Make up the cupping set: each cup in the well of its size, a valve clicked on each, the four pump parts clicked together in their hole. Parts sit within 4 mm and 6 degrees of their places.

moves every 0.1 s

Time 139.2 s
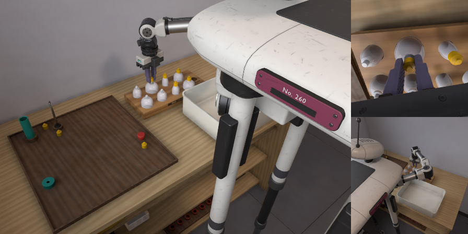C540 R480673515501600500570499571018e568604500

R500509500
R500510500
R500512500e499503501
R500513500e498503501
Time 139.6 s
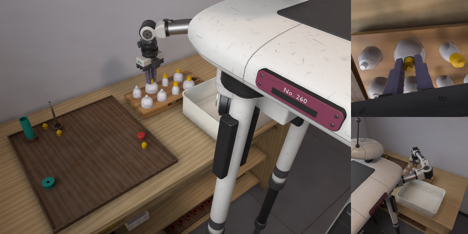C540 R480675515501600501570499571018e568605500

hold
hold
R500505500
R500500500
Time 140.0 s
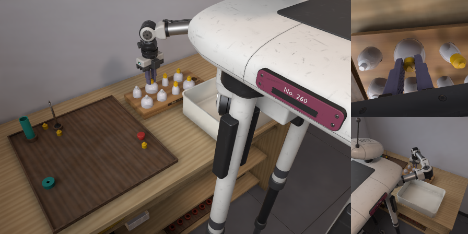C540 R480675515501600501570499571018e568605500

R500496500
R500493500
hold
hold
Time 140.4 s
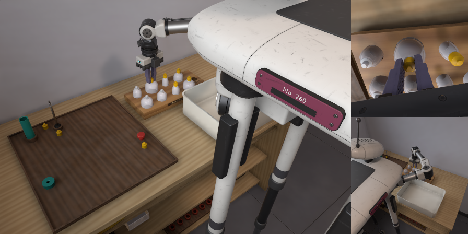C540 R480673515501600501570499571018e568604500

hold
R500503500
R500506500
R500505500
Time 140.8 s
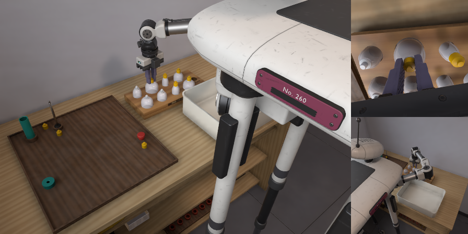C540 R480675515501600501570499571018e568605500

R500503500500500500510
R500501500500500500509
hold
hold
